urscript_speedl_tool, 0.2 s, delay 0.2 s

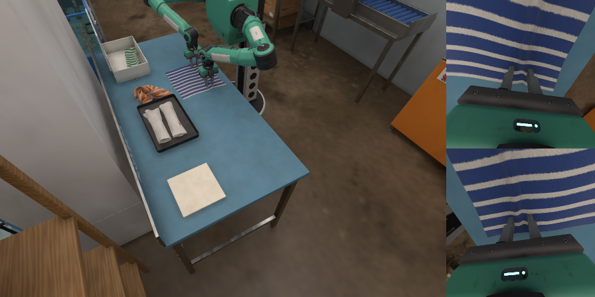R -201 953 1411, 0 100 1, -87 0 -49, 29. L -96 953 1218, 0 100 0, 88 0 48, 29. Base. Camera 967, -1 80 60, 100 1 0

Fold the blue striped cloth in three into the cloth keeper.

speedl(in_tool([0.000, 0.010, 0.000, 0.01, 0.00, -0.01]), a=5) # right
rq_move(208) # right
speedl(in_tool([-0.001, -0.007, 0.000, -0.02, -0.01, 0.00]), a=5) # left
rq_move(207) # left
set_base([0.000, 0.000, 0.00])
